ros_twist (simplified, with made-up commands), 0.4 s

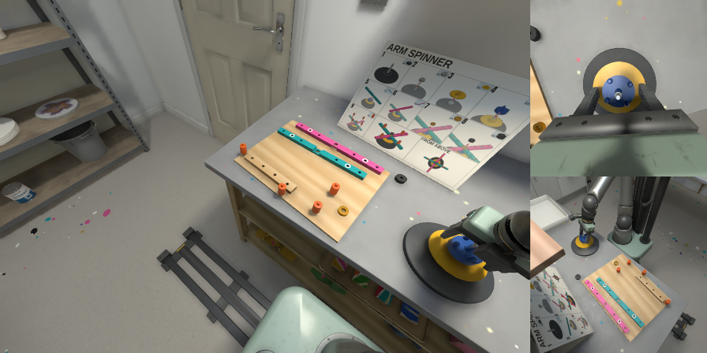R 359 -54 77, 29 -8 -96, -26 -97 0, 72. Base. Camera -8 196 491, 49 38 -78, 61 -79 0

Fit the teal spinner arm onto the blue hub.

twist: {linear: {x: 0.002, y: 0.010, z: 0.066}, angular: {x: 0.00, y: 0.00, z: 0.04}}
gripper: {position: 0.072}
cmd_vel: {linear: {x: 0.000, y: 0.000}, angular: {z: 0.000}}
